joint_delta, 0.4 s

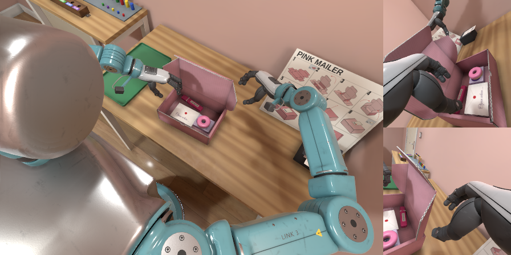R joints 79 50 -74 85 116 -44 -18, 570 -153 1008, -9 48 -87, 73 63 27, 56, tips 15 11 124, 21 82 126, 4 82 125. L joints 61 56 -69 126 53 -39 21, 444 87 952, 17 -28 -94, -57 75 -33, 56, tips 15 -11 124, 21 -82 126, 4 -82 125. Torso joints 303. Base. Camera 112 -226 1553, 39 24 -89, 56 -83 2

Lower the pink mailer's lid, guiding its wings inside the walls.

R500500500499500500500499t500500500i500500500m500500500 L531677536497830558357501t500501500i500500500m500500500 B500500500
